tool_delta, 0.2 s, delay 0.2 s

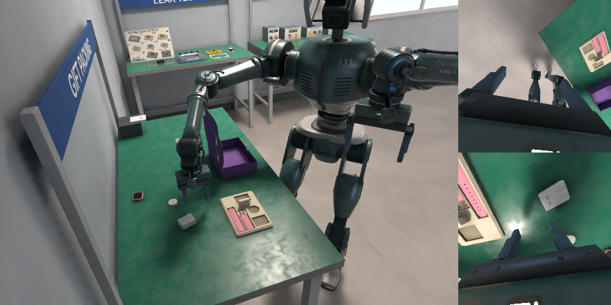R -151 666 778, 0 100 1, -95 0 -31, 60. L 331 400 621, 0 100 0, -84 0 54, 110. Base. Camera 718, -3 53 85, 100 6 0

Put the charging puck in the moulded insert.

R435568502500500500500 L500500500 B500500500
